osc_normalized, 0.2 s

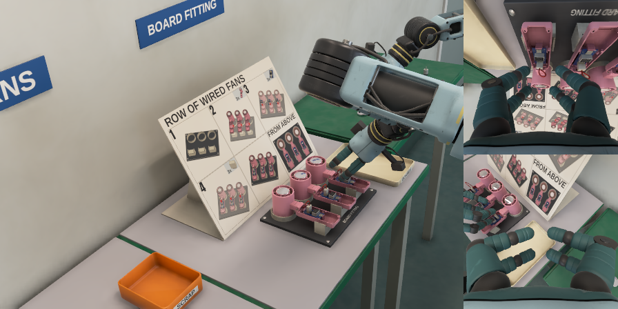R 452 -247 167, 54 46 -71, 65 -76 0, 16, tips 19 -16 109, 19 16 109, -19 16 109, -19 -16 109. L 419 -65 88, 60 -15 -78, 16 99 -7, 37, tips 19 30 132, 19 -23 131, -19 -23 131, -19 23 131. Base. Camera 63 960 752, 47 -72 -50, -86 -51 -8

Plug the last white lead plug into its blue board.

[-0.003, -0.003, 0.000, 0.000, 0.000, 0.000, 0.72, 0.000, 0.000, 0.000, 0.000, 0.000, 0.000, 0.000, 0.000, 0.000, 0.000, 0.000, 0.000, -0.039, 0.201, 0.182, 0.000, 0.000, 0.000, 0.45, -0.002, -0.009, -0.002, 0.000, 0.000, 0.000, 0.000, 0.000, 0.000, 0.000, 0.000, 0.000, 0.000, 0.000, 0.000]
